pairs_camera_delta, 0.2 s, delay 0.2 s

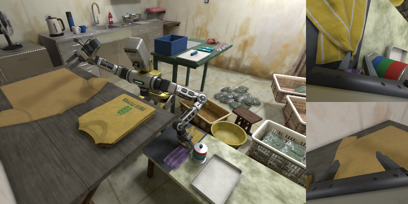R -537 -243 1018, -74 66 -12, -54 -47 69, 110. L 286 332 1225, 52 76 39, 60 0 -80, 37. Base. Camera 1003, -2 -83 -56

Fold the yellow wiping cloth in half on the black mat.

R: position x=+0 y=+0 z=+0 | L: position x=+8 y=-48 z=+10 rotation rx=-6.5 ry=-9.6 rz=-3.8 grip=+9 | base forward=+0 left=+0 turn_left=+0.0
